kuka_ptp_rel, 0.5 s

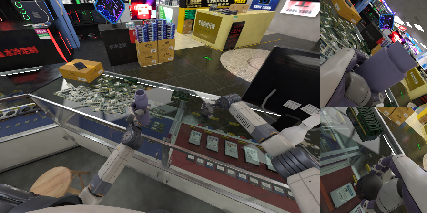R joints 56 27 -57 63 54 -52 4, 714 -173 973, 0 0 -100, 91 41 0, 53, tips 15 11 124, 24 79 125, 6 79 125, -10 40 64, -21 39 57. L joints -3 14 -18 117 -49 -43 145, 578 203 1111, 92 -40 -6, -40 -92 0, 45, tips 15 -15 124, 22 -74 125, 5 -75 125, -13 -77 121, -28 -83 109. Torso joints 851. Head 12 45. Camera 130 17 1565, 69 15 -71, 21 -98 0

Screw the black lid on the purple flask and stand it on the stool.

R: PTP_REL {A1 1.53, A2 0.86, A3 0.67, A4 2.38, A5 0.27, A6 -2.99, A7 0.99}
R: GRIP(37.8)
R: SET_index({index_x -0.1, index_y -1.7, index_z 0.6})
R: SET_middle({middle_x 0.1, middle_y -3.0, middle_z -0.2})
R: SET_ring({ring_x 0.2, ring_y -0.2, ring_z -4.0})
R: SET_little({little_x -0.2, little_y 0.1, little_z -2.8})
L: GRIP(30.4)
